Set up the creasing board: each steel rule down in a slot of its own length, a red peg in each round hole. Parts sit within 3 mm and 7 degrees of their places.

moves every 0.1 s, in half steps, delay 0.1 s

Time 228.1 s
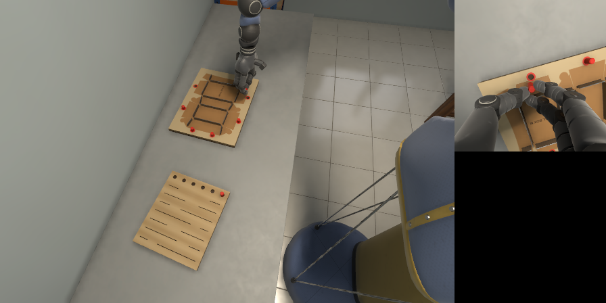C559 R514710458496600492438492422000t500488676i515515679m485502675e610574488

R508512491
R503510495
R502508496i500484493m500497499
R502506496
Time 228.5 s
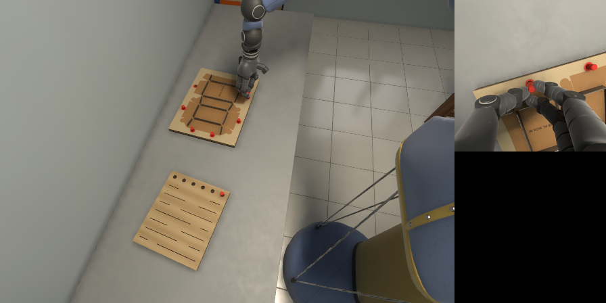C559 R515713457496600492438491422000t500488676i515515679m485502675e610575487

R503506497
R502508499
R500508497
R500504497
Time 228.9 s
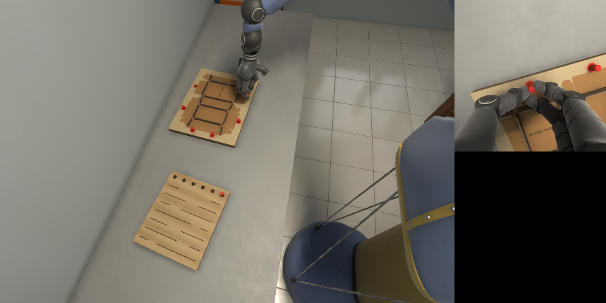C559 R515715457496600492437491422000t500488676i515514678m485501675e609576487

hold
hold
hold
Rt500505498i500492497m500499499
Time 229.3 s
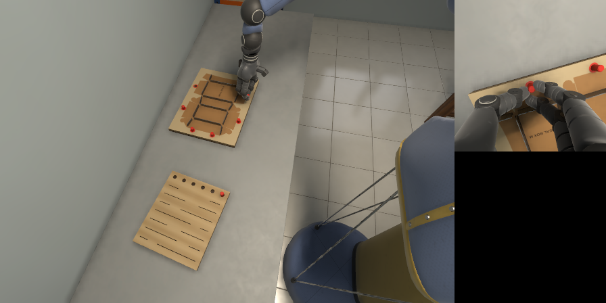C559 R515716457496600492438491422000t500488676i515514678m485501675e609576487

R500494497t500501500i500499500m500500501
Rt500498500i500501500m500502500
R502492499t500497500i500502500m500503500
R502488499t500496499i500503499m500504499
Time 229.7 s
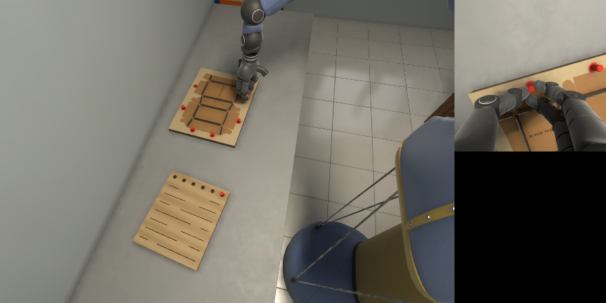C559 R515715457496600492438491422001t500486677i515516679m485502675e609576487

R503482497t500492500i500507499m500513501
R502474496t500494500i500506499m500514502
R500468494i500502500m500512503
R498466486m500507502
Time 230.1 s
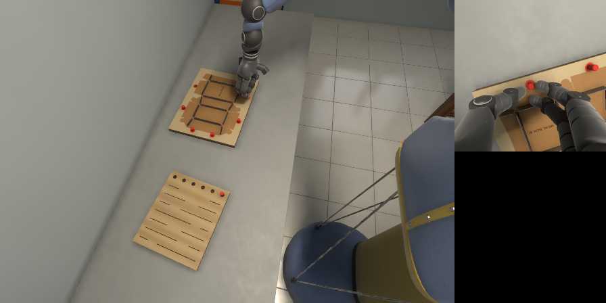C559 R515711457496600492438491422017t500479676i515522678m485514676e611575488

R495466473m500504501
R490470454i500499500e473490496
R483476430
R477484402502498499500m500501500
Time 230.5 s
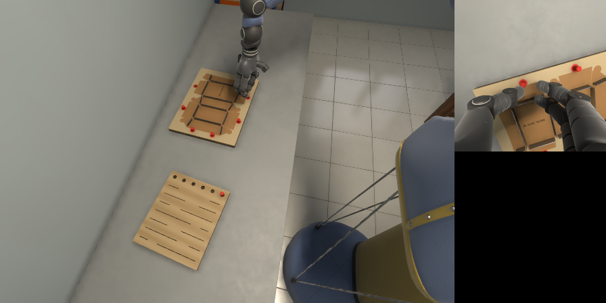C559 R513705449496600492438491422020t500478676i515521678m485520678e607572487

R473492381
R468494372e416506481
R470496371e408506475
R470494371500500500500e403508469
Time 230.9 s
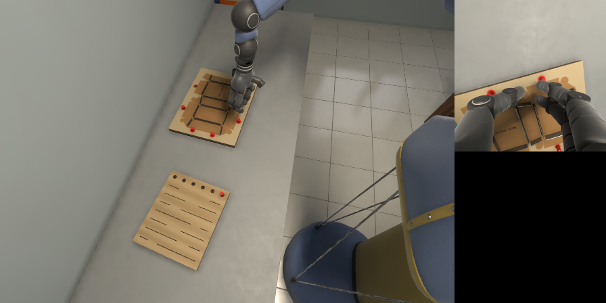C559 R506704423496600493438492422020t500478676i515521678m485520678e588574483

R470496371e402510465
R470498371500500500500e399514457
R470498374501500502500e399516452
R470496374e398514444
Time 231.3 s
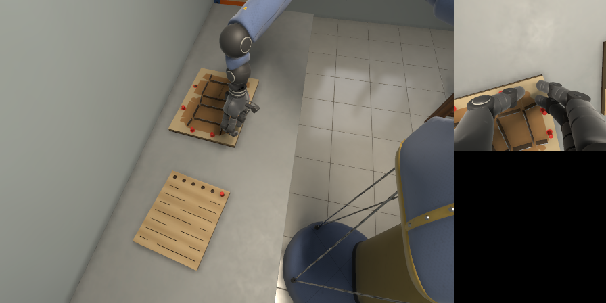C559 R499704395496600494438493422020t500478676i515521678m485520678e564576472

R471498373e398512437
R470502371500500500500
R470506374
R472510383e413522424
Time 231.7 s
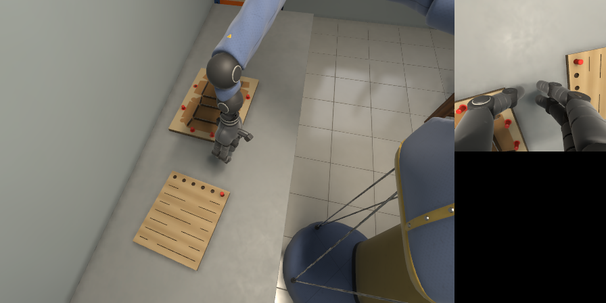C559 R491704367496600494438493422020t500478676i515521678m485520678e540580456

R475514393e423518427
R481518412501500502500
R486520433
R490516457
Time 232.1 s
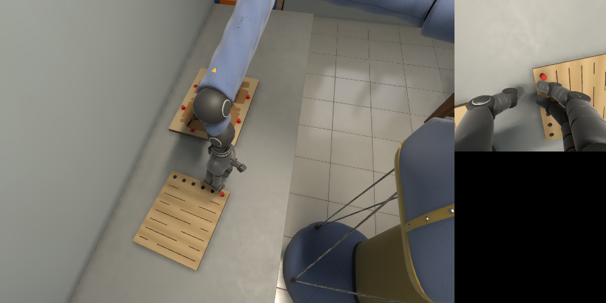C559 R485709345496600495438494422020t500478676i515521678m485520678e524584440

R495510473
R498504486
R500500494
hold
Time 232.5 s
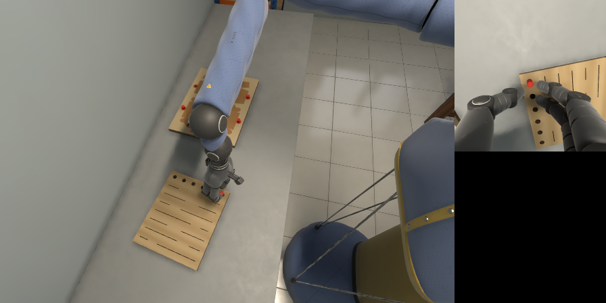C559 R484711340496600495438493422020t500478676i515521678m485520678e522586438

hold
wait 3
R503498500
hold
hold
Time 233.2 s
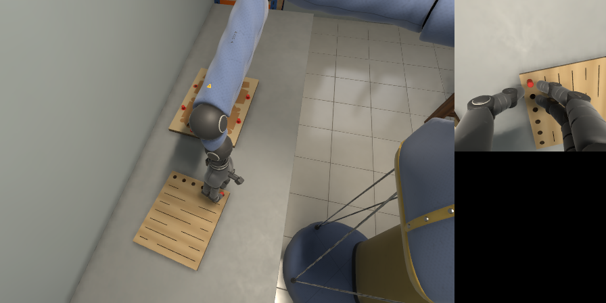C559 R484711340496600495438493422020t500478676i515521678m485520678e522586438

hold
R502510496
R500522497
R500522497
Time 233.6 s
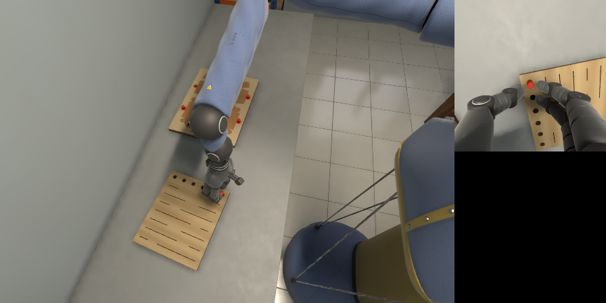C559 R484714340496600495438493422020t500478676i515521678m485520678e522588437

R500514497
R502508499
R503504497
hold
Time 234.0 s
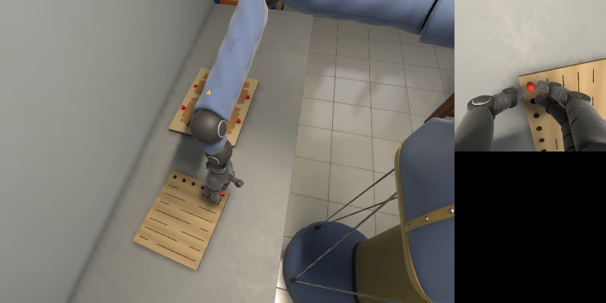C559 R484717340496600495438493422020t500478676i515521678m485520678e522590437

hold
R500498497
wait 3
Rt500504500i500495500m500496500
hold
Rt500504500i500495500m500496500
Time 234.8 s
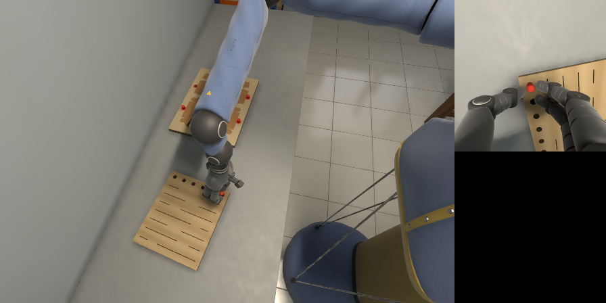C559 R484717340496600495438493422014t500481676i515518678m485518678e522590437

Rt500504500i500495500m500495500
Rt500504500i500495500
Rt500504500i500495500m500495500
Rt500499500i500500499m500495500
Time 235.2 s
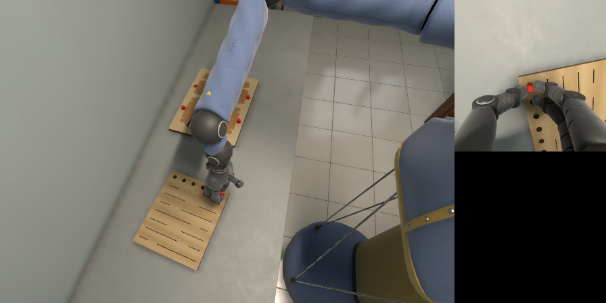C559 R484717340496600495438493422007t500484677i515514679m485513678e522590437

R502498499i500500499m500495500
Rm500495500
Rt500506498i500495499m500498499
Rt500511496i500490497m500496497
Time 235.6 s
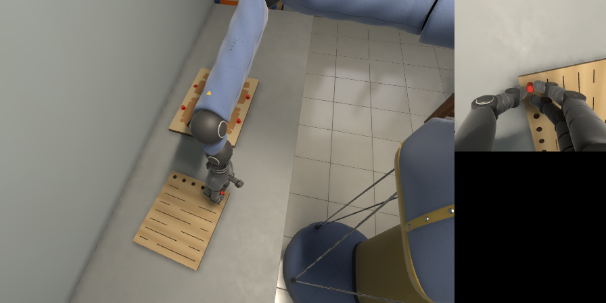C559 R484717340496600495438493422005t500484676i515514678m485508678e522590437

Rt500515495i500487496m500493496
Rt500512495i500487495
Ri500486494
Rt500510496i500484494
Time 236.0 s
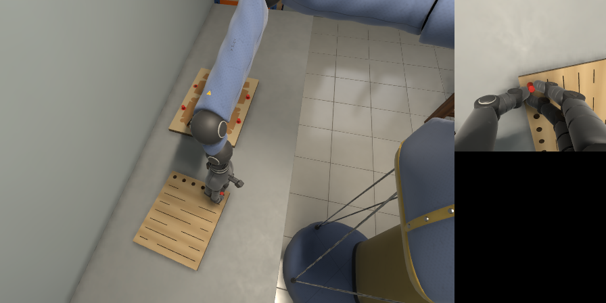C559 R484717340496600495438493422000t500488675i515515679m485502675e522590437

hold
R502494499
R502488499
R500480497
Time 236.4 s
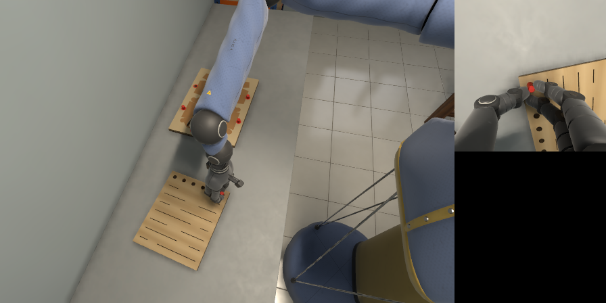C559 R484716340496600495438493422000t500488676i515514679m485502675e523590437

R502472499e501482504
R501466504e505474512
R499466514
R493470532
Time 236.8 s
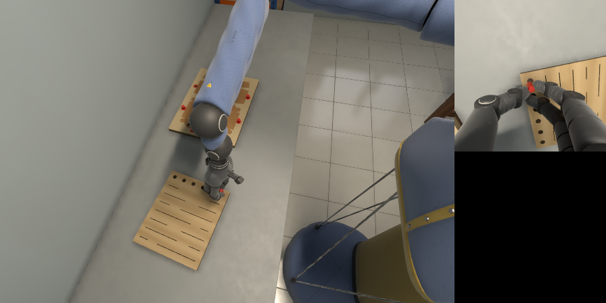C559 R484710342495600495438493422000t500488676i515514679m485502675e523585439

R487474553
R482480578
R476488602499500498500e559482560
R473492614e564478564
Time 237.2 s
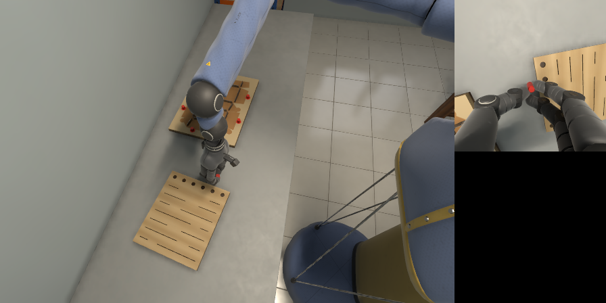C559 R480706359496600494438493422000t500488676i515514679m485502675e533580450

R473494620e566486560
R473496620e564492554
R470496619e556488545
R471498618500500500500e549492537
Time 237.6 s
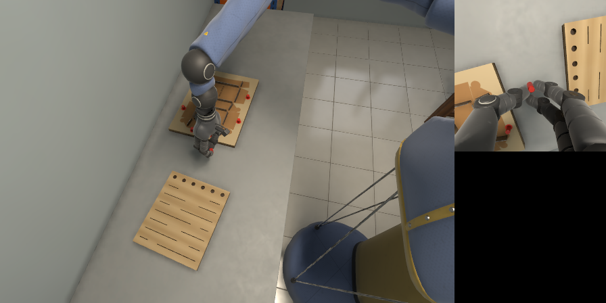C559 R473705387496600494438493422000t500488676i515514679m485502675e546577461

R471496618e545490532
R473498620t500509496i500483493e542494528
R471496621e534496521
R470496619e527496517
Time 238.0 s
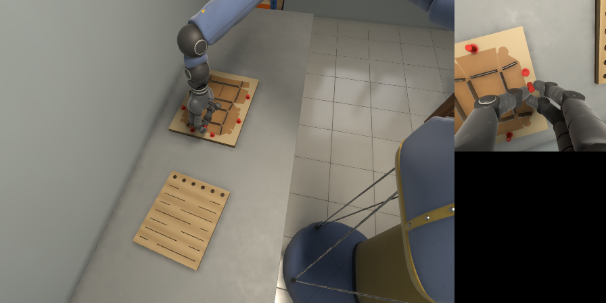C559 R468706411497600493438492422000t500488676i515514679m485502675e554575467

R470496617e520496512
R471496618501500502500e515496508
R471494621e505494503
R473498620500500500500e500500497
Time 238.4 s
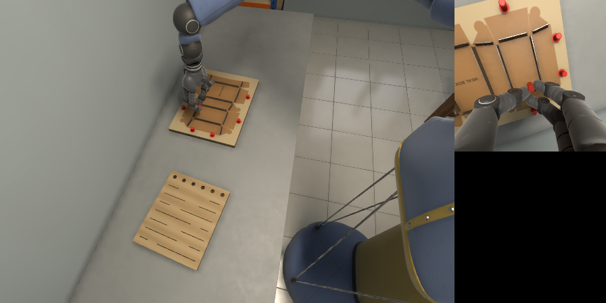C559 R461705442497600492438492422000t500487676i515514679m485502675e559573470

R471500618e488508492
R473502614e481510487
R474502606501502502500e471514485
R479504590e472512482
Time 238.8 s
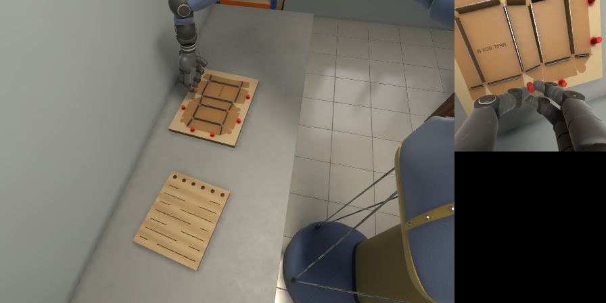C559 R454707468497600491438491422000t500487676i515514679m485502675e556574468

R484506571
R489504549
R493504529
R497502515
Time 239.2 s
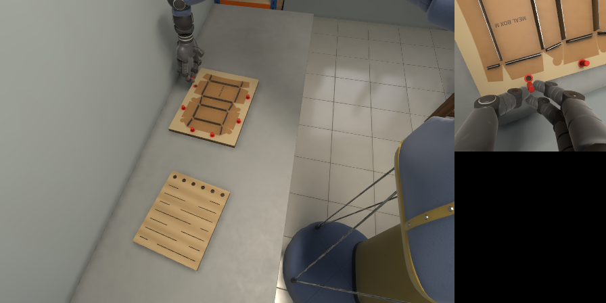C559 R452709481497600491438491422000t500487676i515514679m485502675e552576466

hold
hold
hold
hold
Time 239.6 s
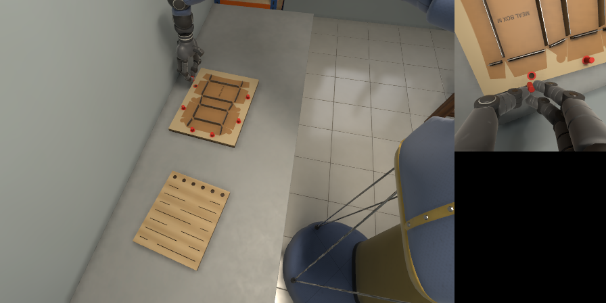C559 R451709482496600492438491422000t500487676i515514679m485502675e552576466

hold
hold
R502496496
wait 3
R508502488496500501500t500509497i500482492
R514510483493500501500
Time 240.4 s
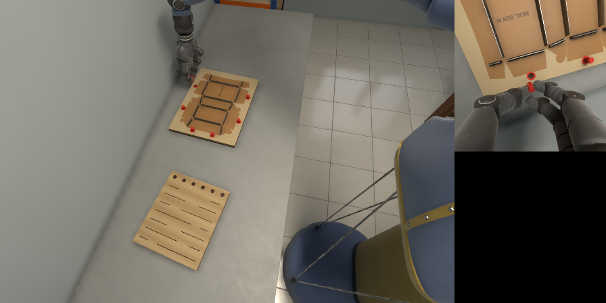C559 R451709481496600491438491422000t500487676i515514679m485502675e553576466

R514514486496500501500
R509512489
R506512492
R503510495
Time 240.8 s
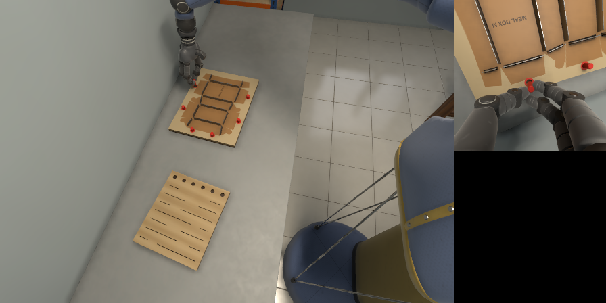C559 R454713479496599489438488423000t500487676i515514679m485502674e554579467

R502506496
R502504499
R502506499
R502508496
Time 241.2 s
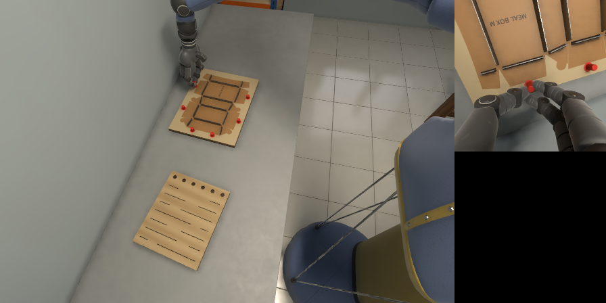C559 R454715479496599488438488423000t500487676i515513678m485502674e554580466

R502504496
hold
hold
R502496499t500505498i500491497
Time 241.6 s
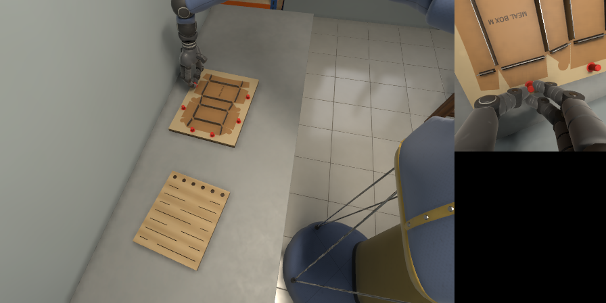C559 R454716479496599489438488423000t500487676i515513679m485502674e554580466

Rt500501500i500499500m500501500
R502494496t500498500i500501500m500502500
R502492496t500497500i500502499m500503500
R503488497t500496499i500503499m500504500
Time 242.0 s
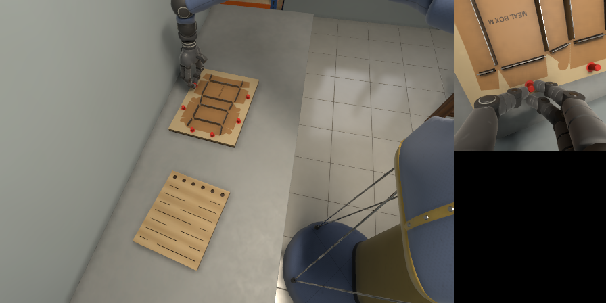C559 R454716478496599489438488423002t500485677i515515679m485503674e554580466

R502482499t500492499i500507499m500512501
R502472499t500485500i500515500m500522503
R505464496t500483500i500517500m500526503
R511452488m500520502
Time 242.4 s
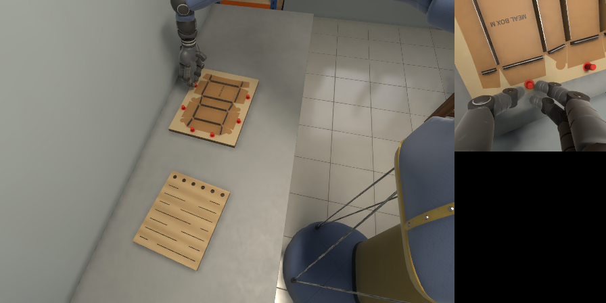C559 R454712479495599489438488423026t500473676i515525678m485519676e555578468

R519444479t500494500i500506500m500511501
R533436464e532464520
R550434450e546462527
R562436437m500501500
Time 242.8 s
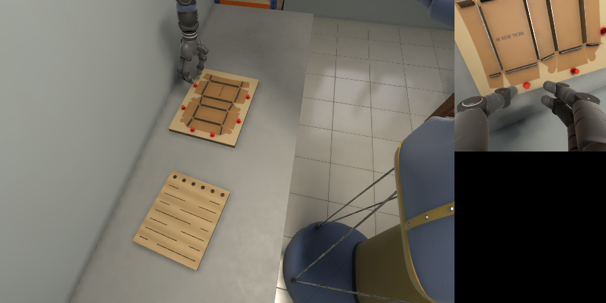C559 R459700473495599489438488423047t500465676i515534678m485533678e566569474

R570442428
R573452423
R575458421
R572468424
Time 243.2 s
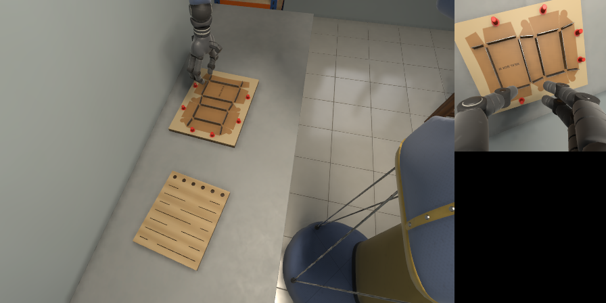C559 R474688457495599489438488423047t500465676i515534678m485534678e581565480

R563476432e537492513
R550484445
R539488459
R522494476
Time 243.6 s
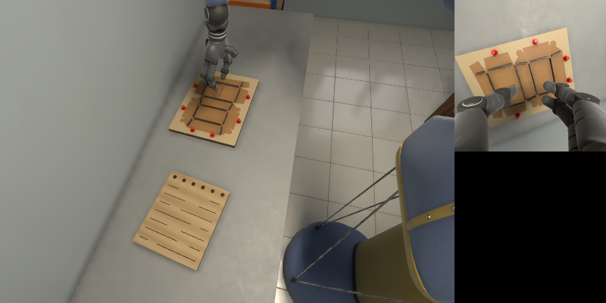C559 R486683444495599489438488423047t500465676i515534678m485534678e589564483

hold
hold
hold
hold
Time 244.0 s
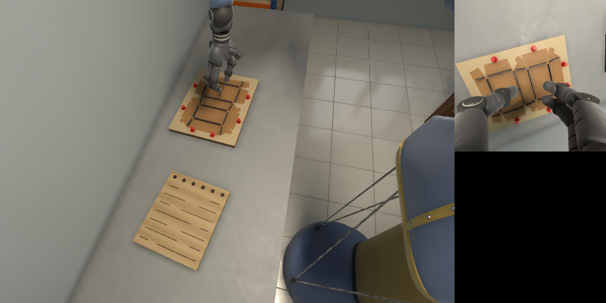C559 R488683442495599488438488423047t500465676i515534678m485534678e589564483

R503496497
hold
hold
hold
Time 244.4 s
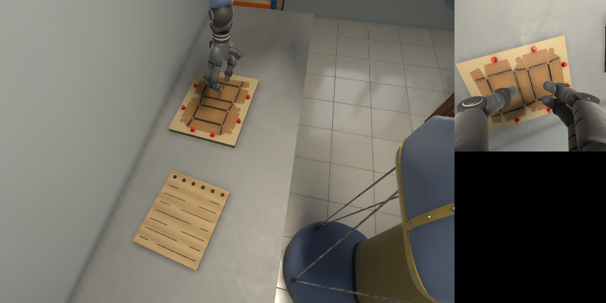C559 R488683442496599488438488423047t500465676i515534678m485534678e589564483

hold
hold
hold
hold
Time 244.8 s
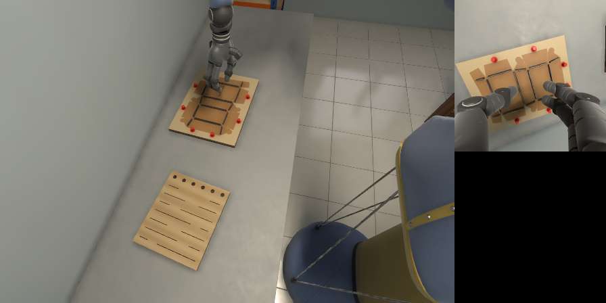C559 R488683442496599488438488423047t500465676i515534678m485534678e589564483

hold
hold
hold
hold
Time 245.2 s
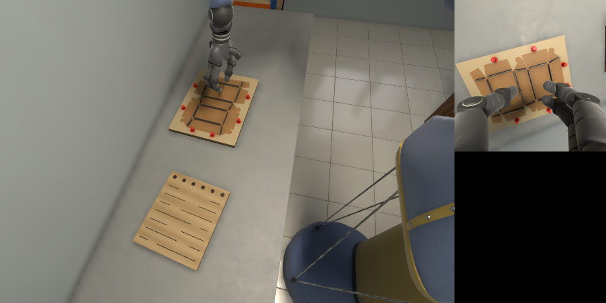C559 R488683442496599488438488423047t500465676i515534678m485534678e589564483

done
